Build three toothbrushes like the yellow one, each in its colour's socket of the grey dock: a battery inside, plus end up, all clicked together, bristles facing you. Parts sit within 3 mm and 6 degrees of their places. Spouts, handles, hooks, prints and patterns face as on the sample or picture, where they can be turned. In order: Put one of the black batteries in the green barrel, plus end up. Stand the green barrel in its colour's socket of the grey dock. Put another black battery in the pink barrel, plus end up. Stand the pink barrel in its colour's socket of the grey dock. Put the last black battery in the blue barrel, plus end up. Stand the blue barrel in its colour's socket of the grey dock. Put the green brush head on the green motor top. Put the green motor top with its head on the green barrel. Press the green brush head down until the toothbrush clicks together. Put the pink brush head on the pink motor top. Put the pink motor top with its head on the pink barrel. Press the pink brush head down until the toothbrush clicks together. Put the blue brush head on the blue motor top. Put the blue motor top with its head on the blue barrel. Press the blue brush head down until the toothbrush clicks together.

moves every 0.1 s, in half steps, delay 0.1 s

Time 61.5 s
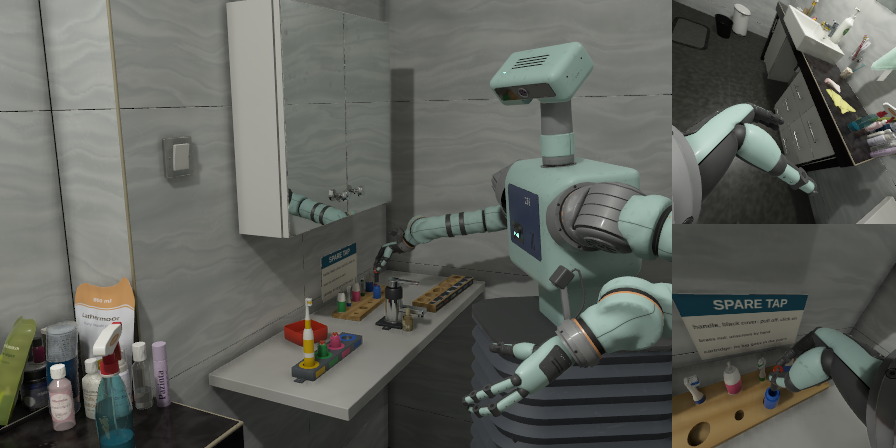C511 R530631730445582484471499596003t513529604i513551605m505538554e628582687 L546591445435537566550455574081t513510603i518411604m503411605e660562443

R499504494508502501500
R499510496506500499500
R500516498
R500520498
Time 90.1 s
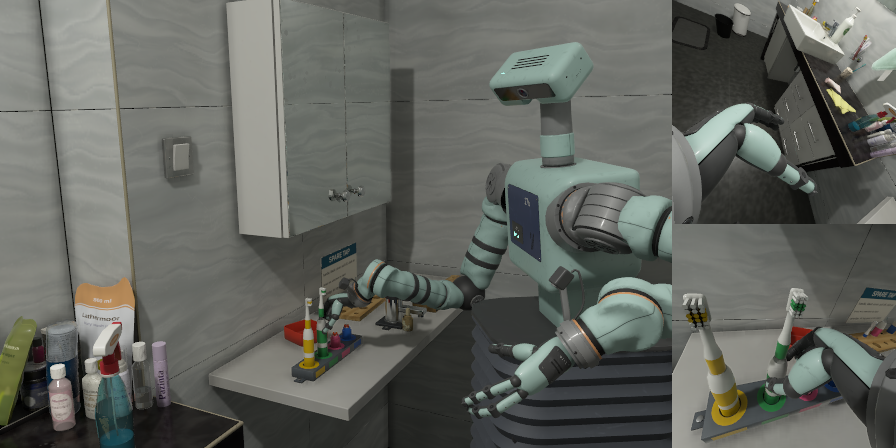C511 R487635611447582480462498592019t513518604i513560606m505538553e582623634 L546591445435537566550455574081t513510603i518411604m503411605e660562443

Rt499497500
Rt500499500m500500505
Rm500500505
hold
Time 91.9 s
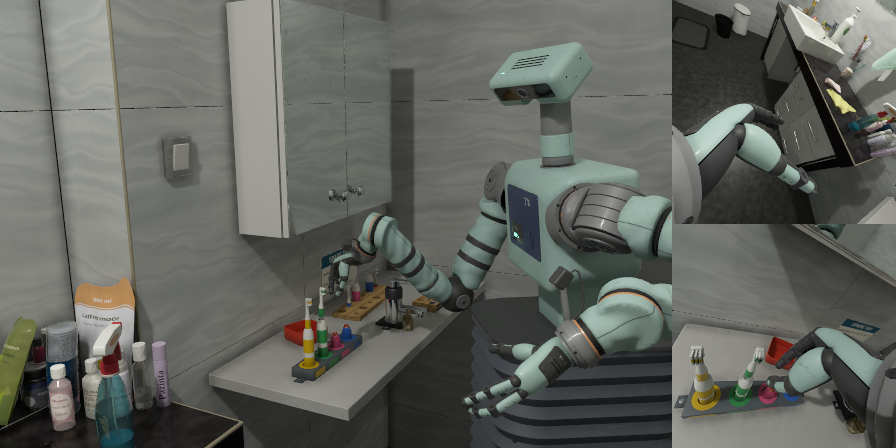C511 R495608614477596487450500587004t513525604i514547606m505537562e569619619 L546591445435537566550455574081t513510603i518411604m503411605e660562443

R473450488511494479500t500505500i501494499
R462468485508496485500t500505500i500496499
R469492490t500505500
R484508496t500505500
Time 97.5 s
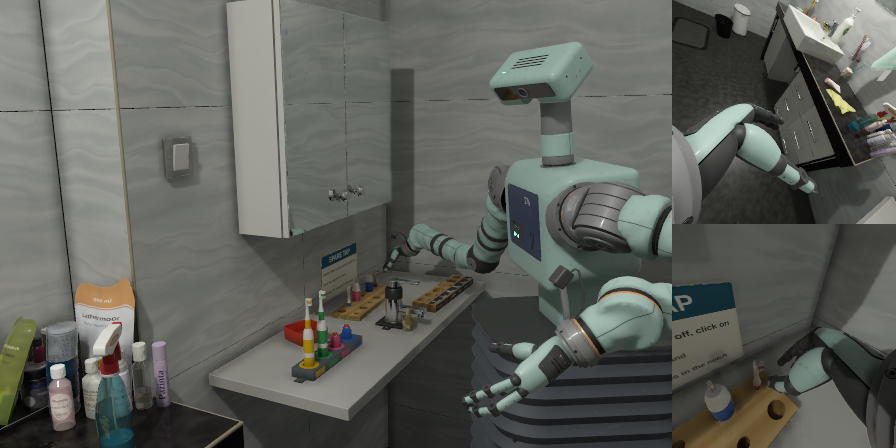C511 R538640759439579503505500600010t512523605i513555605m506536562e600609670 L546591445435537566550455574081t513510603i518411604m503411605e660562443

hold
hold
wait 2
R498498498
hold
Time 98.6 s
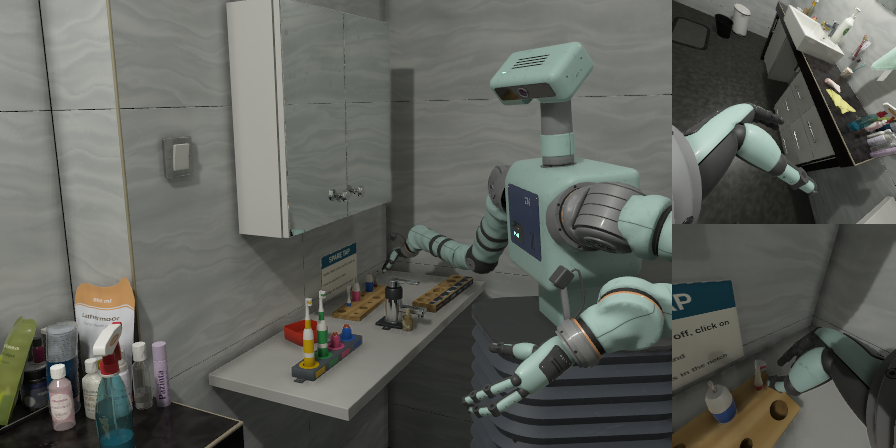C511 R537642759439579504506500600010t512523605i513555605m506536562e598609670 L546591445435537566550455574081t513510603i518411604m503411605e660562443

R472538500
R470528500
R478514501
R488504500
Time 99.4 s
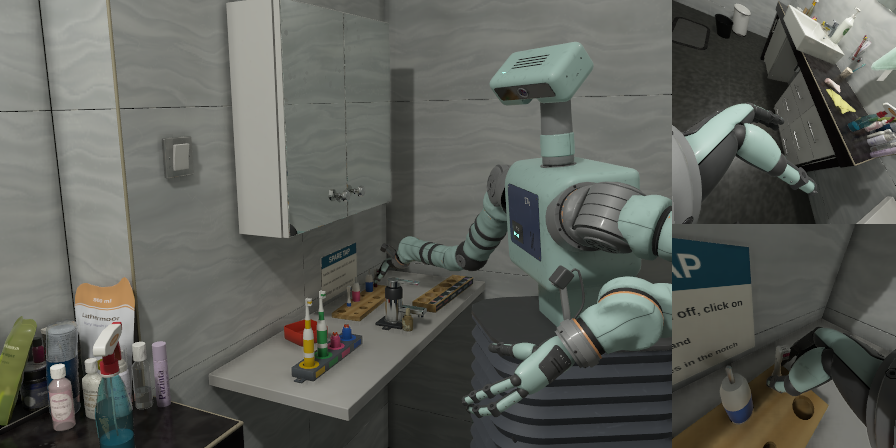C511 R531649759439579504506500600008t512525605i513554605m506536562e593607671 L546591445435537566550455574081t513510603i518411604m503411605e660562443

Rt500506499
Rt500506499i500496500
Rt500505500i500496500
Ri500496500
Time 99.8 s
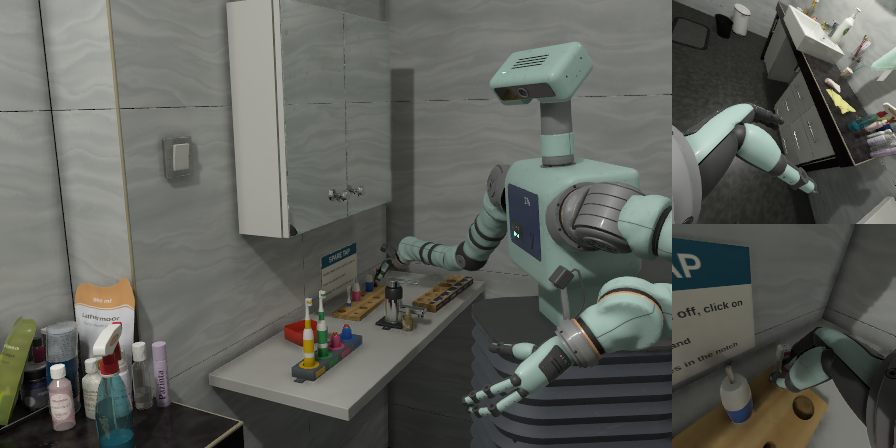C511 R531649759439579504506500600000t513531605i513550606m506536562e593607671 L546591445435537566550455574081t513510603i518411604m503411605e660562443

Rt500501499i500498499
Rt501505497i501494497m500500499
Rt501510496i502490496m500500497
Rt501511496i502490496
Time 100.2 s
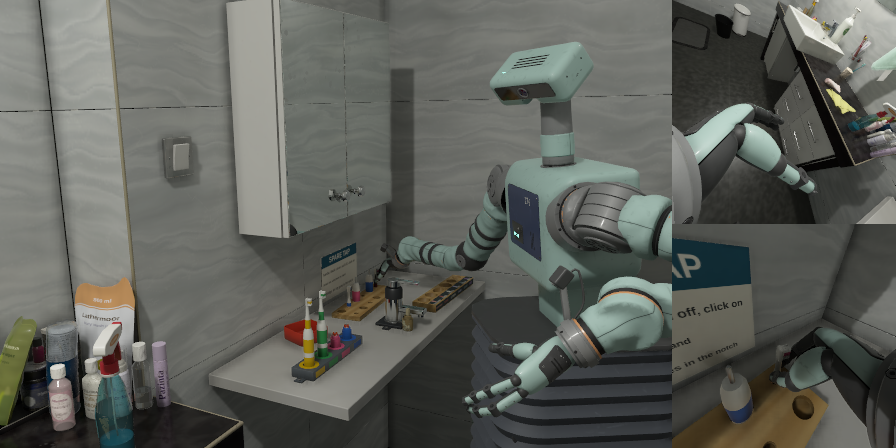C511 R531650759439579504506500600000t513531604i514549605m506536560e593607671 L546591445435537566550455574081t513510603i518411604m503411605e660562443

Rm500500497
Rm500500497
Ri501491497
Rm500500497
hold
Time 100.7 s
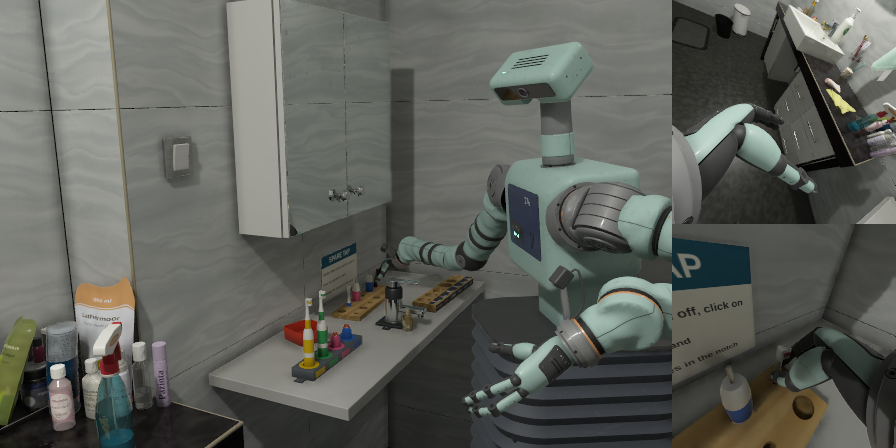C511 R531650759439579504506500600000t513531604i513549605m506536557e593607671 L546591445435537566550455574081t513510603i518411604m503411605e660562443

R500494500
R500482500m500500498
R500466498500502500500
R506448487500508500500
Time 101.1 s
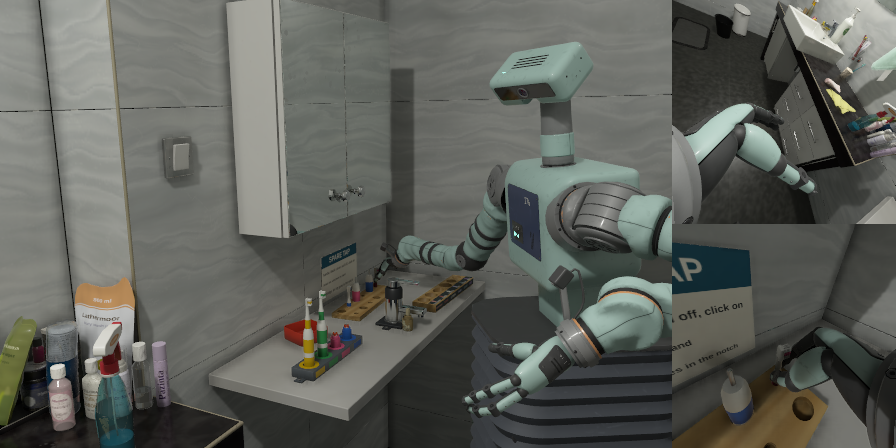C511 R530646759439579504506500600000t513531604i513549605m506537554e593607670 L546591445435537566550455574081t513510603i518411604m503411605e660562443

R510432473500514500500m500501499
R514428453500524500500
R513430435500532500500
R494438421500536500500
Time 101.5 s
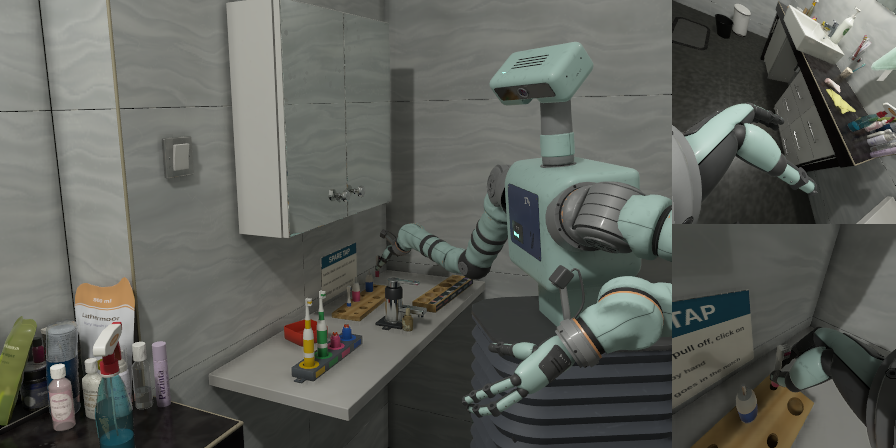C511 R533633752440579512520500598000t512531604i513549605m506537553e592615659 L546591445434537566550455574081t513510603i518411604m503411605e660562443

R471448413498534500500
R444460416498530500500
R428472422500526498500
R425480428500522498500
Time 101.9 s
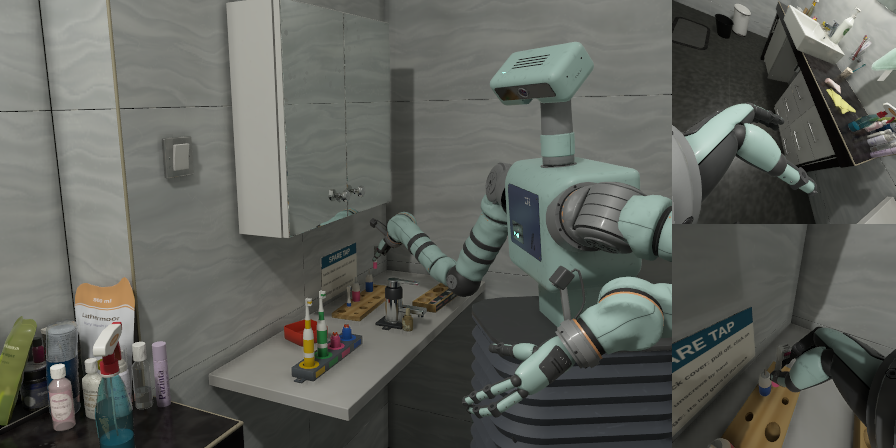C511 R523623732446579527545500589000t512531604i513549605m506538553e575618643 L546591445435537566550455574081t513510603i518411604m503411605e660562443

R432488437500518500500
R453502456500514500500
R477512475500510500500
R491510489500506500500
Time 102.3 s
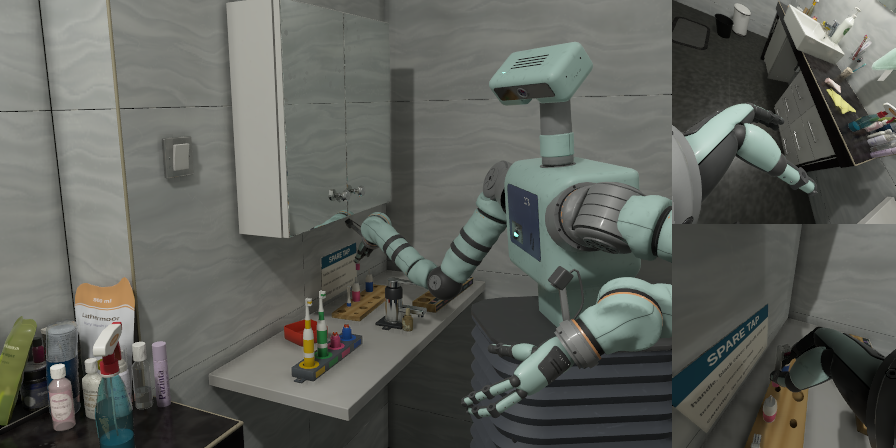C511 R513623723449579533554499584000t512531604i513549605m506538553e567616634 L546591445435537566550455574081t513510603i518411604m503411605e660562443

hold
hold
hold
hold
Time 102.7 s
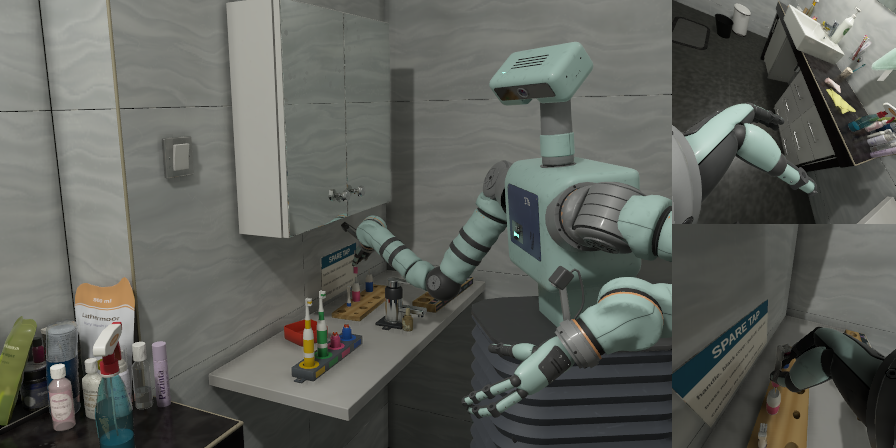C511 R512624722450579534555499583000t512531604i513549605m506538553e566616634 L546591445435537566550455574081t513510603i518411604m503411605e660562443

hold
R504498503
hold
R504498503
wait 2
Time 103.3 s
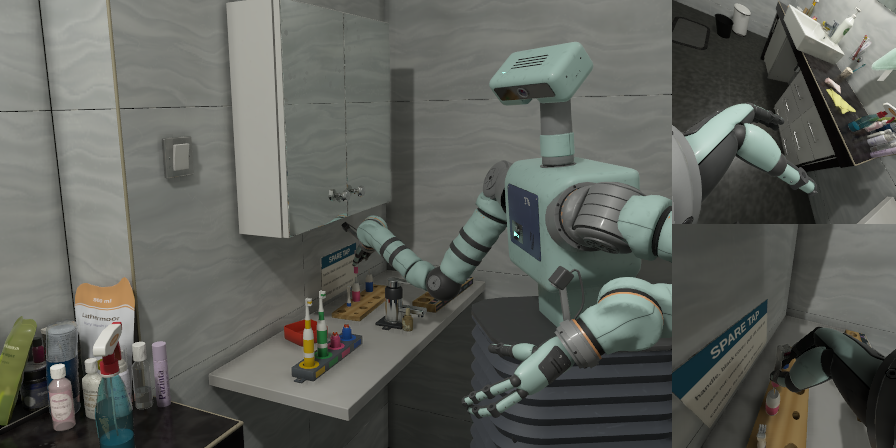C511 R513624722450579534555499583000t512531604i513549605m506538553e566616634 L546591445435537566550455574081t513510603i518411604m503411605e660562443

hold
R498502500
R498510498500500498500t502510497m500500499
R498516498
R500518498
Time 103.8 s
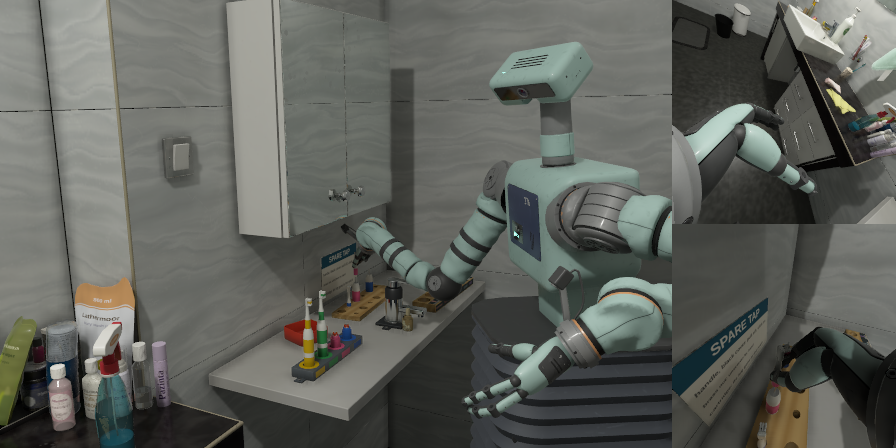C511 R512626722450580534555499583000t513532604i513549605m506538553e567616634 L546591445435537566550455574081t513510603i518411604m503411605e660562443

R502518500
R502516500
R502508500
hold
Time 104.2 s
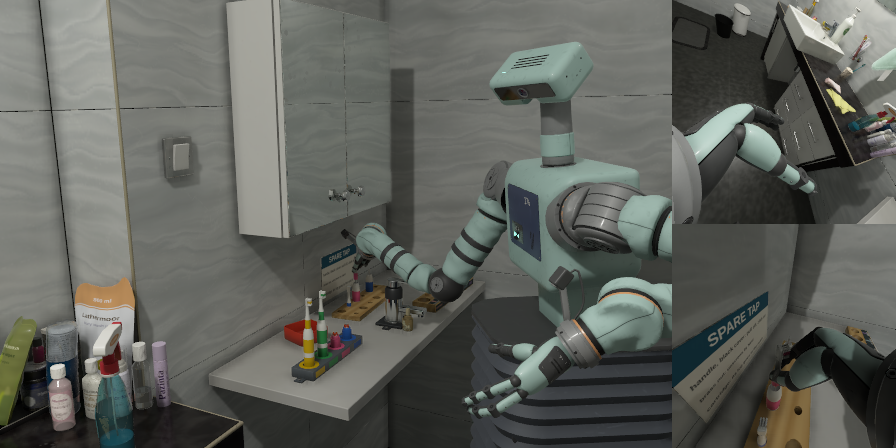C511 R512629722450580534555499583000t513532604i513549605m506538552e568617633 L546591445435537566550455574081t513510603i518411604m503411605e660562443

R500502502
hold
Rt501508498i501493498
Rt500503499i500498499
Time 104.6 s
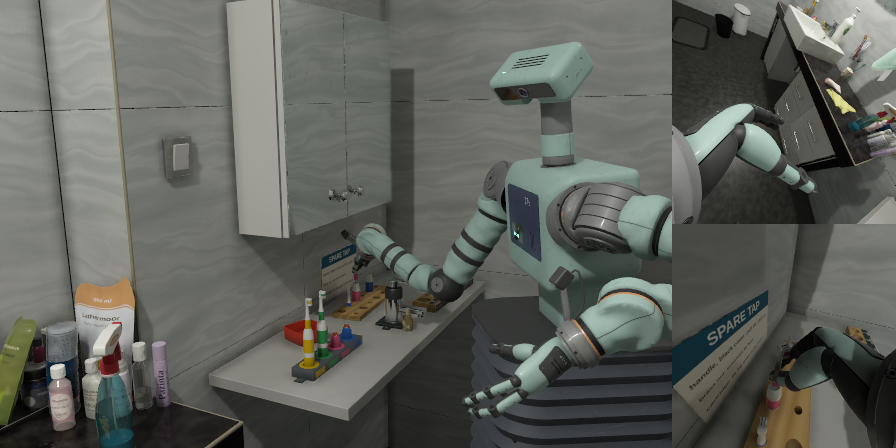C511 R512630722450580534555499583000t513532604i513549605m506538552e568617633 L546591445435537566550455574081t513510603i518411604m503411605e660562443

Rt500499500i500501500
Ri500501500
Rt500498500i500501500
Rt500497500i500502500
Rt500496500i500504500
hold
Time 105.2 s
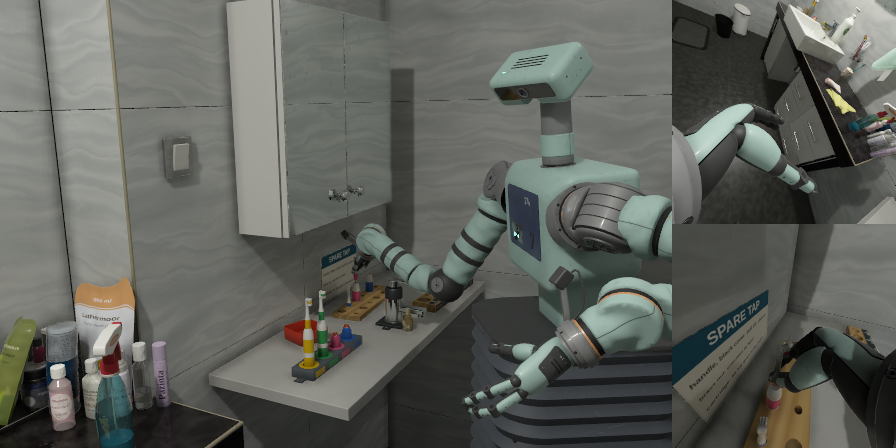C511 R512630722450580534555499583004t513528604i513552605m506538552e568617633 L546591445435537566550455574081t513510603i518411604m503411605e660562443

Rt500497500m500499502
Rt500497500m500499506
R504496501m500499507
R513490494m500499506
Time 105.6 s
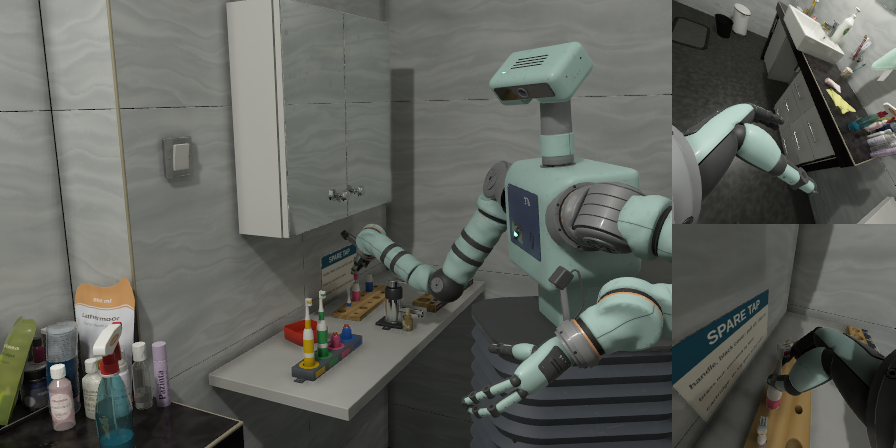C511 R512630722450580534555499583008t513525604i513555605m506536556e568617633 L546591445435537566550455574081t513510603i518411604m503411605e660562443

R524486489500498500500t500496500i500503500m499500504
R529490494500488500500t500491500i500508500e531516498
R530496500500476500500e545520510
R528500506500468500500m500501501e550518519
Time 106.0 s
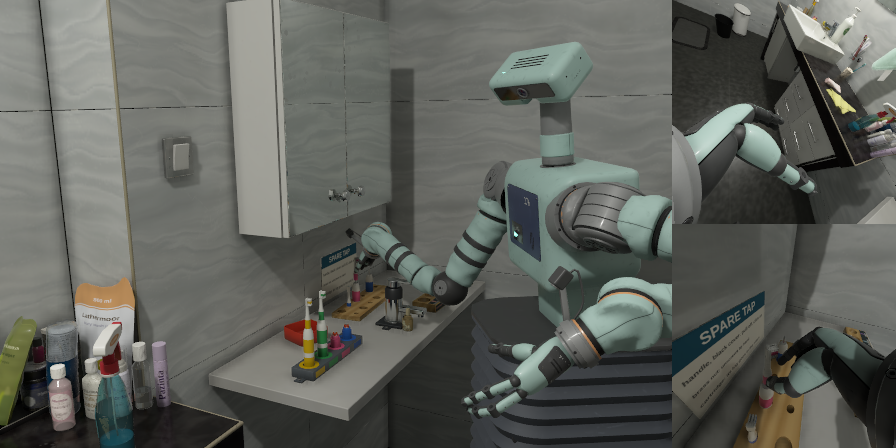C511 R518628720448580529547499588018t513518604i513561605m505536561e574620633 L546591445435537566550455574081t513510603i518411604m503411605e660562443

R521504511498464500500e551514527
R515506512498462500500e550510535
R509506511498462500500e550506537
R507504511498462500500
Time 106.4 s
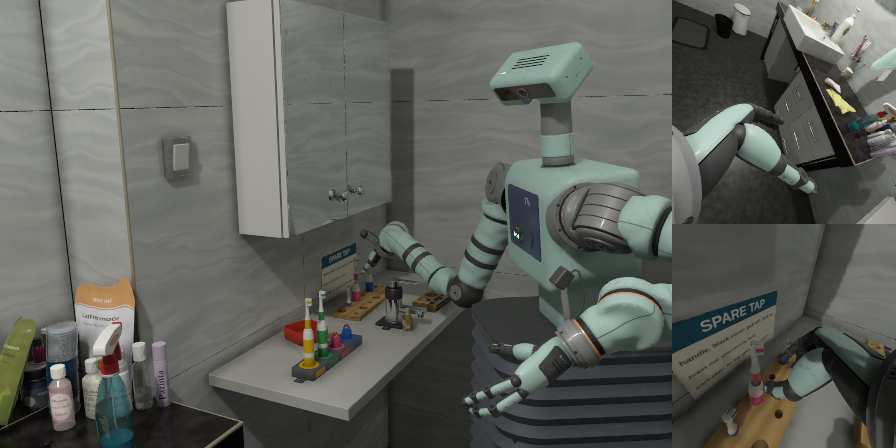C511 R521630721443580515525499597022t513515604i513563605m505537562e585622639 L546591445435537566550455574081t513510603i518411604m503411605e660562443

R504506513498462500500
R502508514498462500500
R500510516500462500500
R496510516500462500500
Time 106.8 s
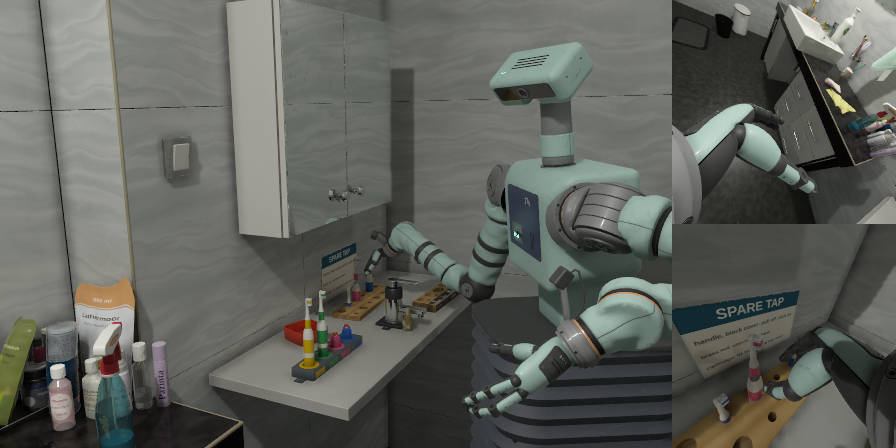C511 R521632723441581498496500600022t513515604i513563605m505537562e594621649 L546591445435537566550455574081t513510603i518411604m503411605e660562443

R494510513500462500500
R492508511500462500500
R492506511500464500500
R493504509500466500500
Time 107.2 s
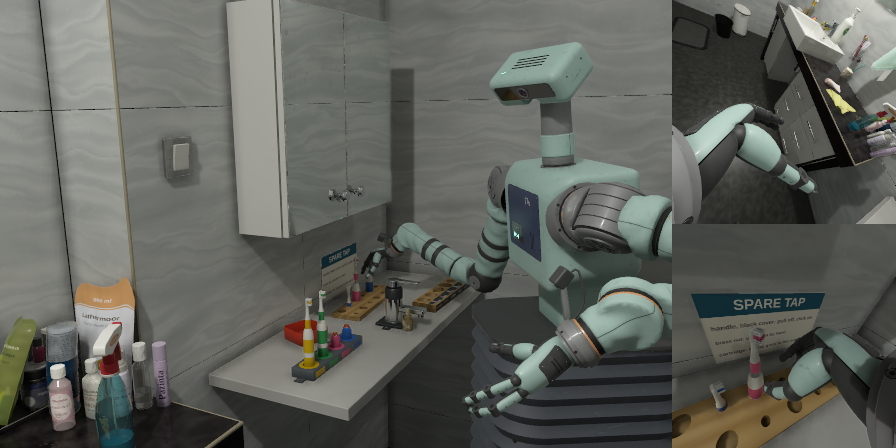C511 R519635726445581480465500594022t513515604i513563605m505537562e600616660 L546591445435537566550455574081t513510603i518411604m503411605e660562443

R493504507500470498500
R497502506500478500500
R499500504500486500500
R500498502500492500500
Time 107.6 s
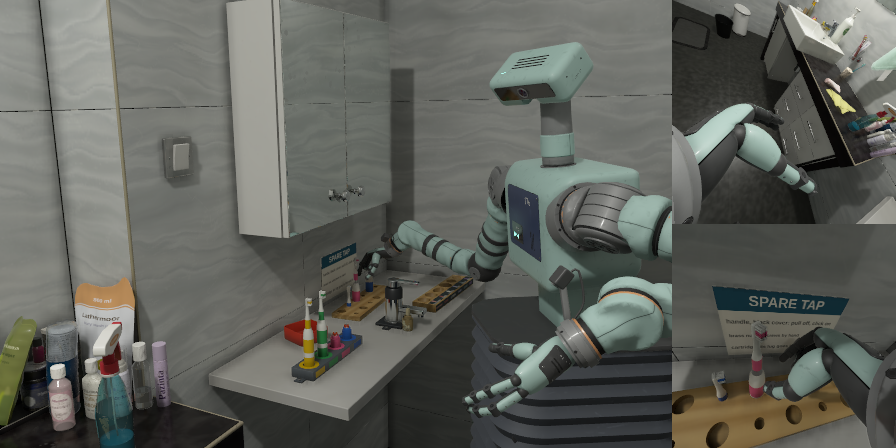C511 R519636727450582471449500586022t513515604i513563605m505537562e600612666 L546591445435537566550455574081t513510603i518411604m503411605e660562443

hold
R500496500
hold
hold
R500498500
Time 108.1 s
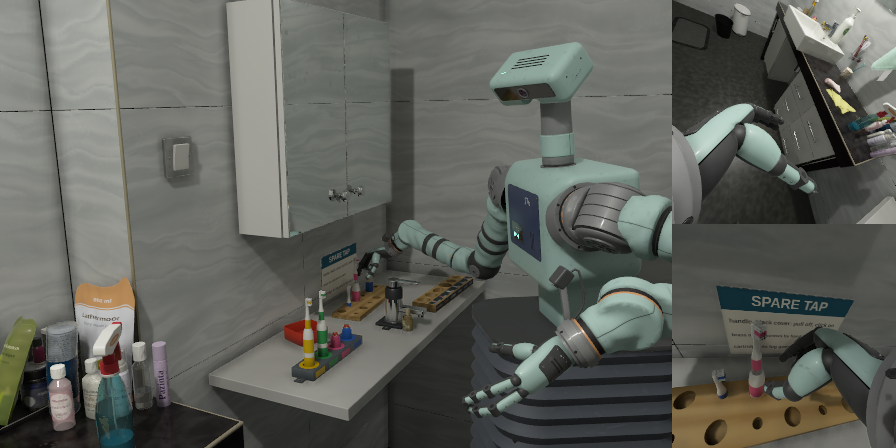C511 R518635727451582470448500585022t513515604i513563605m505537562e600612666 L546591445435537566550455574081t513510603i518411604m503411605e660562443

R498498500
R498500498
hold
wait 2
R493508495
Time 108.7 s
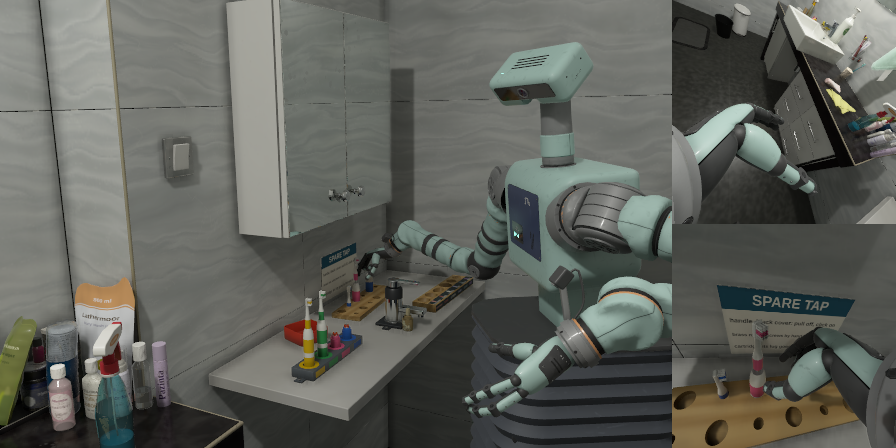C511 R518636727451582470448500585022t513515604i513563605m505537562e600612666 L546591445435537566550455574081t513510603i518411604m503411605e660562443

R485520490498500500500
R479530487
R478534485
R481528487
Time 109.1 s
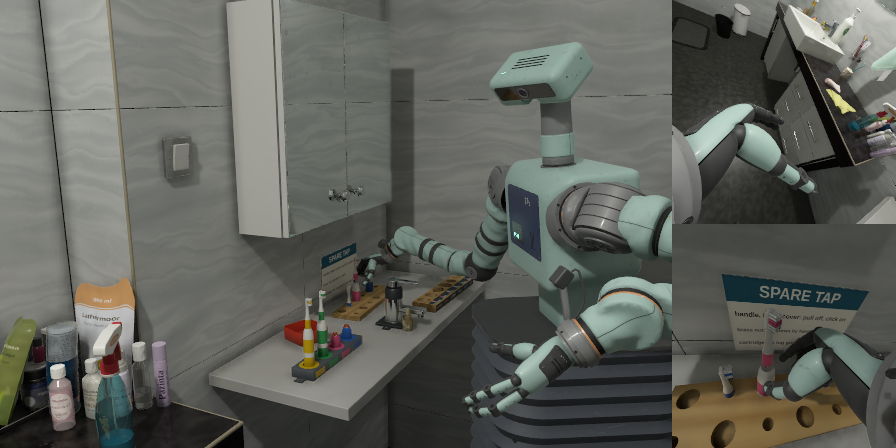C511 R514643724451581469448501585022t513515604i513563605m505537562e597613664 L546591445435537566550455574081t513510603i518411604m503411605e660562443

R487518490
R493508495
R498502498
hold
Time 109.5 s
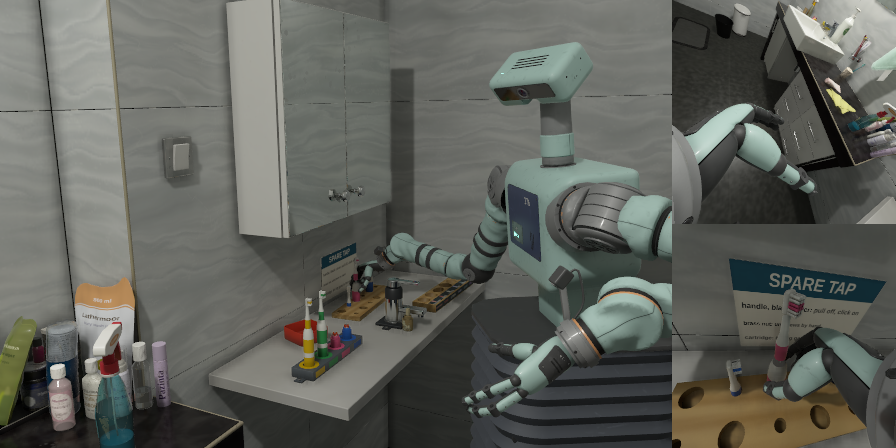C511 R512645723451581469448501585022t513515604i513563605m505537562e595614663 L546591445435537566550455574081t513510603i518411604m503411605e660562443

Rt500503500i500498500
Rt500505500i500496500
hold
Rt499504500i499496500
Rt499503500i499496500
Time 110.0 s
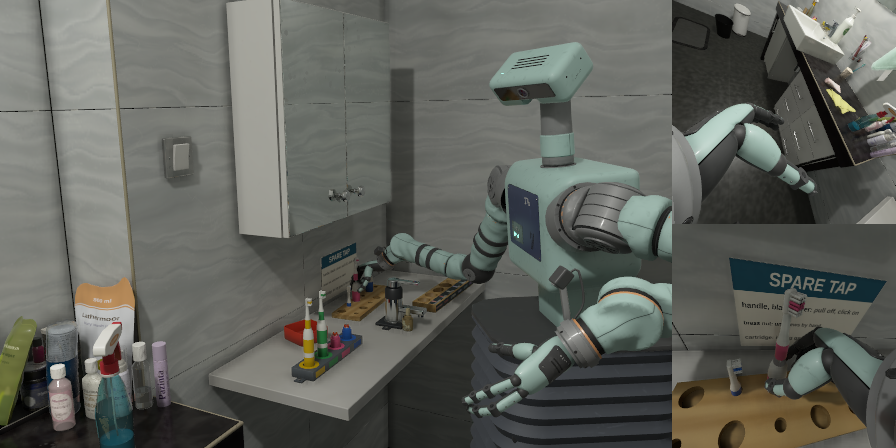C511 R512645723451581469448501585015t513520604i513559605m505537562e596614663 L546591445435537566550455574081t513510603i518411604m503411605e660562443

Rt500503500
Rt500503500i500496500
Rt501500500i500499500
Rt501507498i502492498m500500499
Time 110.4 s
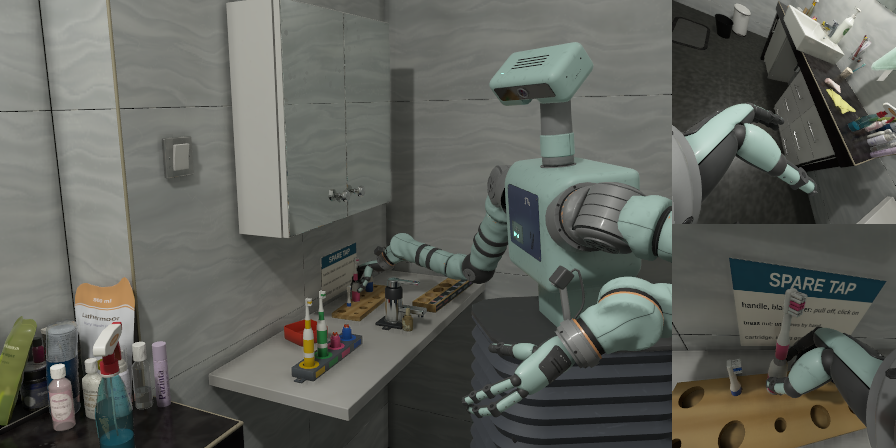C511 R512645723451581469448501585013t513521604i513557605m505537562e596614663 L546591445435537566550455574081t513510603i518411604m503411605e660562443

Rt501515496i502485495m500500497
Rt502519494i503481493
Rt501518494m500500497
Rt502519494i503482494m500500497
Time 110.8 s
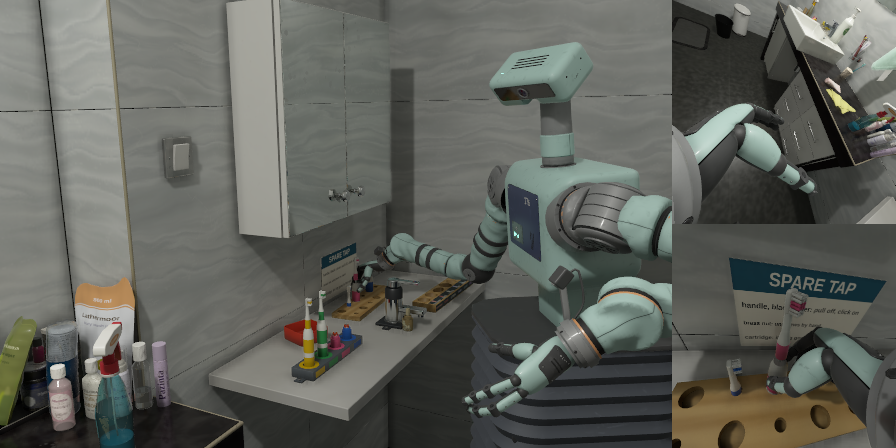C511 R512645723451581469448501585010t513523604i513555605m505537559e596614663 L546591445435537566550455574081t513510603i518411604m503411605e660562443

hold
Rm500500497
hold
hold
R502496500m500500498
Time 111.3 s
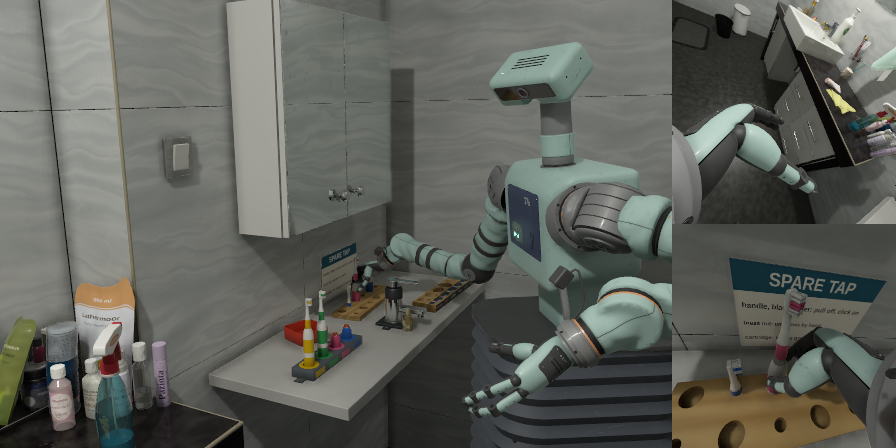C511 R512645723451581469448501585010t513523604i513555605m505537555e596614663 L546591445435537566550455574081t513510603i518411604m503411605e660562443

hold
hold
hold
R500482500
R502466498
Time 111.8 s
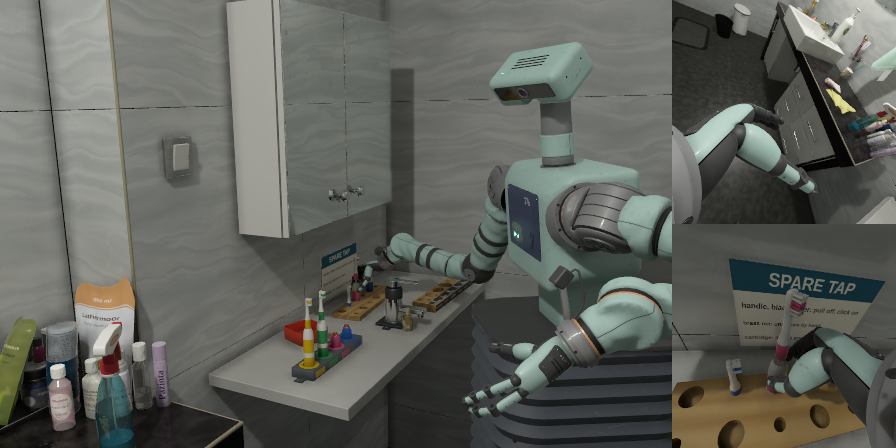C511 R512645723451581469448501585010t513523604i513555605m505537554e596614663 L546591445435537566550455574081t513510603i518411604m503411605e660562443

R509446491
R515430478
R526424457e530512486
R533426436500504500500
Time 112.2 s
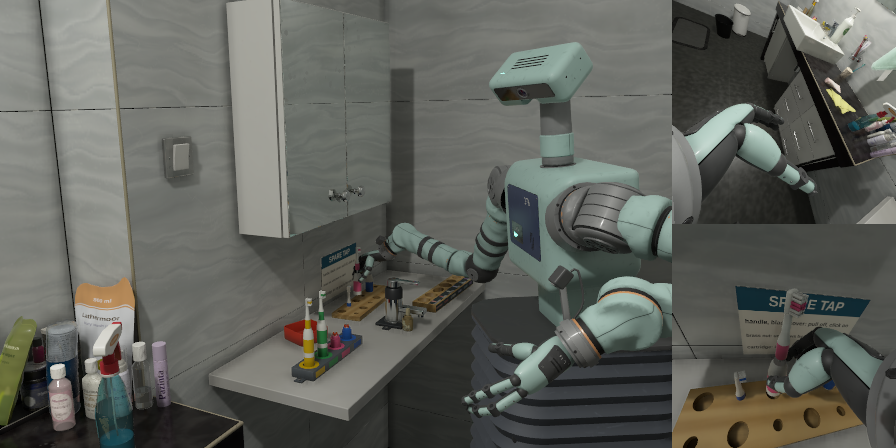C511 R515633720451582470448500585010t513523604i513555605m505537554e601615662 L546591445435537566550455574081t513510603i518411604m503411605e660562443

R519436416500510500500
R503452402498516500500
R488464394498522500500
R478472392500526500500e469534417
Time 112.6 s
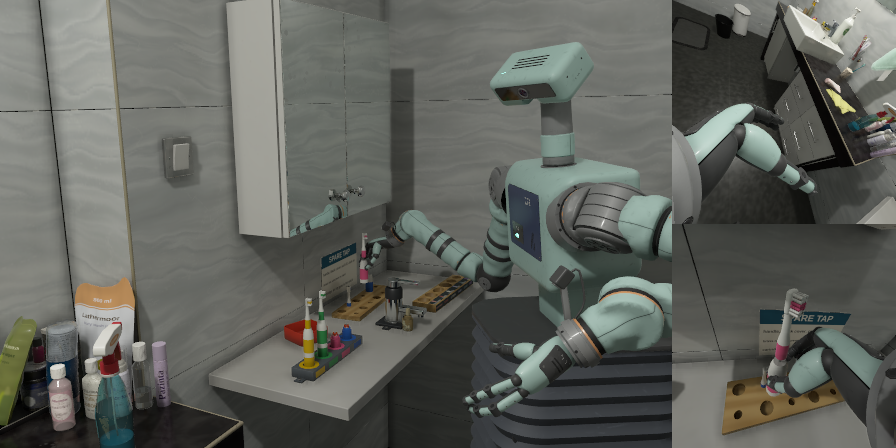C511 R517620698448582476459500591010t513523604i513555605m505537554e604621651 L546591445434537566550455574081t513510603i518411604m503411605e660562443

R472478391500528500500e466526421
R468482389498528500500e477516445
R468486391498528502500e481508463
R470488393498526502500e474506470
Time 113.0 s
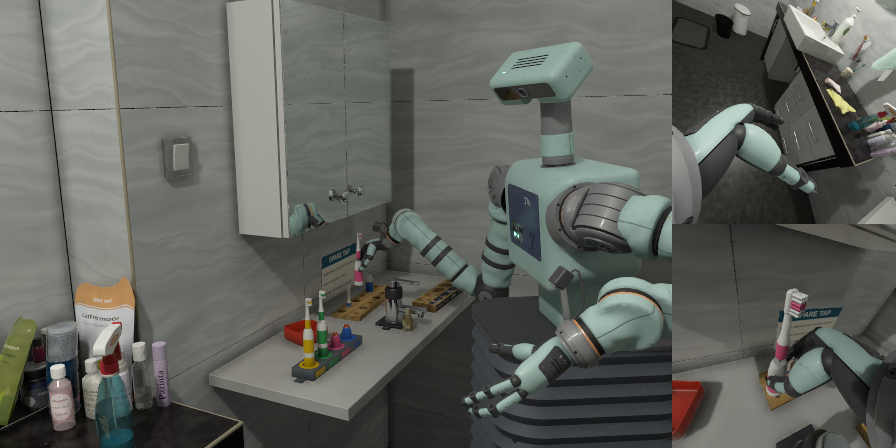C511 R512616677444582487477500597010t513523604i513555605m505537554e598625638 L546591445435537566550455574081t513510603i518411604m503411605e660562443

R468490393498526500500e463502471
R466492393498524500500e454498468
R465496395498522500500e450496467
R465500397498520500500e448496453
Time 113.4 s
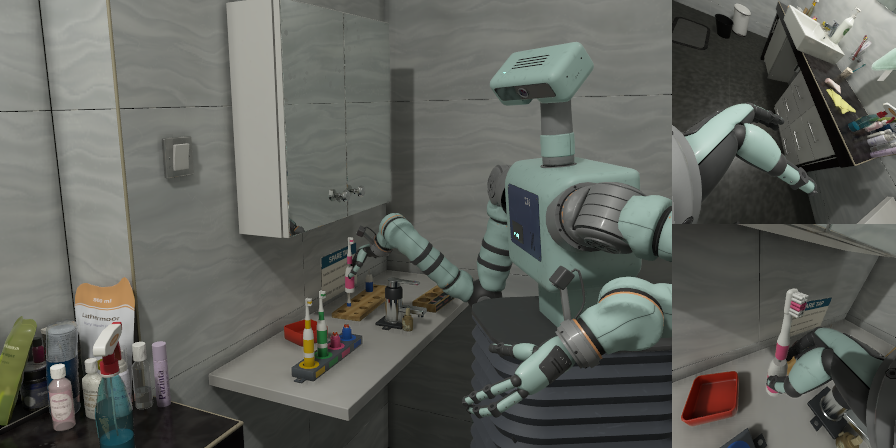C511 R504615654442581498497500600010t513523604i513555605m505537554e589625631 L546591445435537566550455574081t513510603i518411604m503411605e660562443

R465508399500520500500e453494431
R467518401500518500500e462492422
R475534412498514500500e480494439
R487548434498512500500e495498463
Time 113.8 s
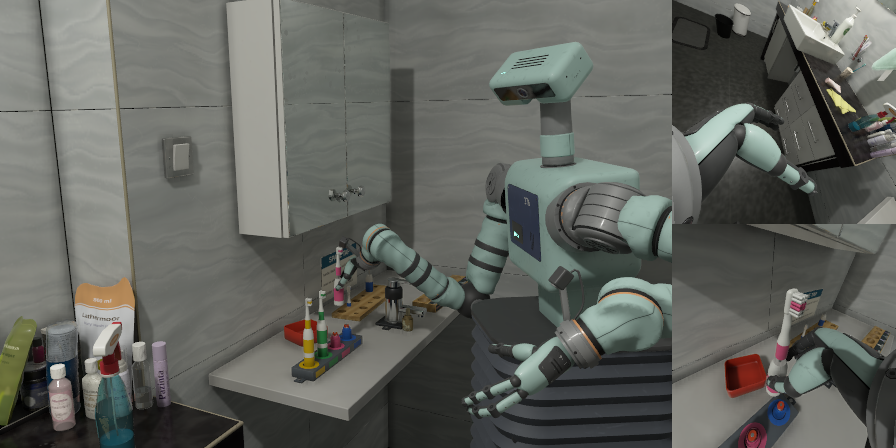C511 R496620630443581508513500599010t513523604i513555605m505537554e581623617 L546591444435537566550455574081t513510603i518411604m503411605e660562443

R495546463498508500500e504500484
R498534486
R501518496
hold
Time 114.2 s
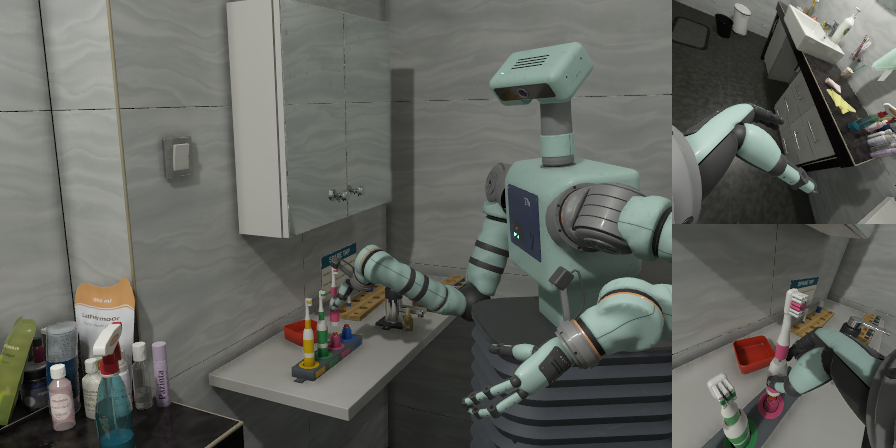C511 R495628624443582509516500599010t513523604i513555605m505537554e582623615 L546591445435537566550455574081t513510603i518411604m503411605e660562443

hold
hold
hold
hold
R503498504
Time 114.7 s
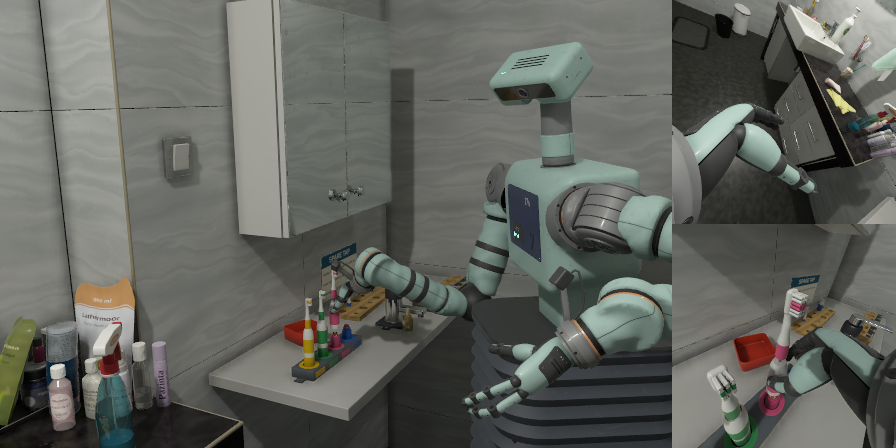C511 R495628624443582509516500599010t513523604i513555605m505537554e582623615 L546591445435537566550455574081t513510603i518411604m503411605e660562443

hold
hold
hold
R500498502500504500500
R500500500500508500500e490496497
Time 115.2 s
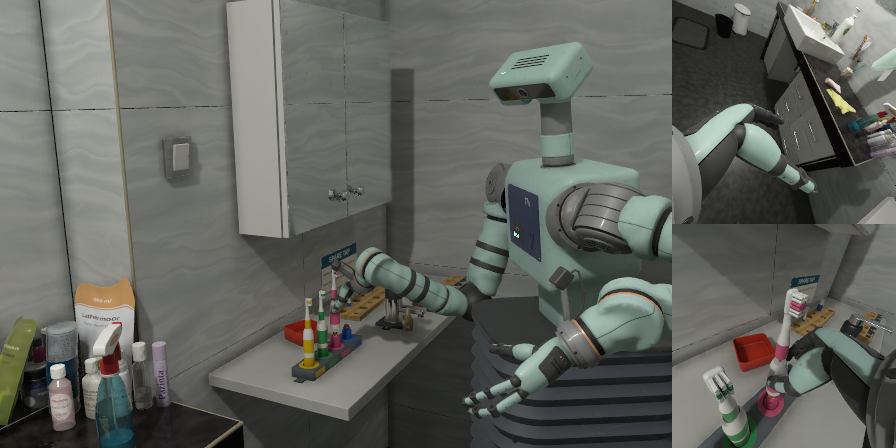C511 R496628625443582510518500598010t513523604i513555605m505537554e582623615 L546591445435537566550455574081t513510603i518411604m503411605e660562443

R500502500500510500500e490496499
R500506500500510500500e492498497
R500512500e498500500
R502516502e503502504
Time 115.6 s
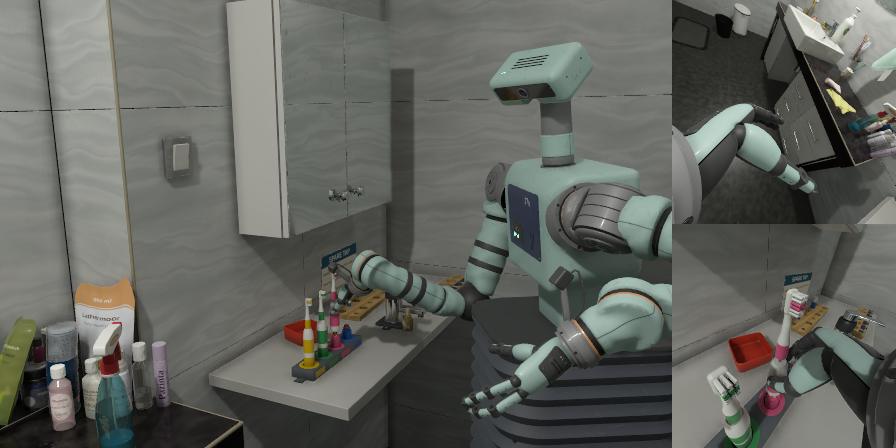C511 R495630624444582513523500597010t513523604i513555605m505537554e580623614 L546591445435537566550455574081t513510603i518411604m503411605e660562443

R502518502e505502507
R502518502
R502516502
R502514502t502514496i501486496m500501499
